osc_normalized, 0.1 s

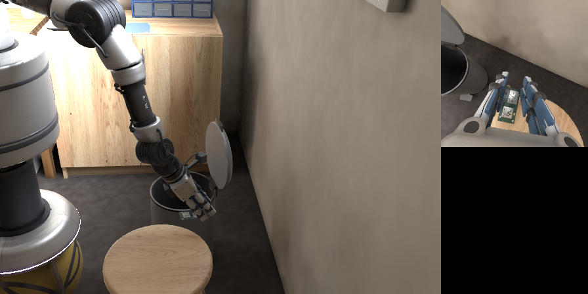R 302 -516 528, 47 -23 -85, -52 -85 -5, 34. Camera -426 -1126 1299, 68 52 -51, 63 -78 4

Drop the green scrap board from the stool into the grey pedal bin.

[0.089, 0.118, -0.004, 0.020, 0.015, 0.001, 0.56]
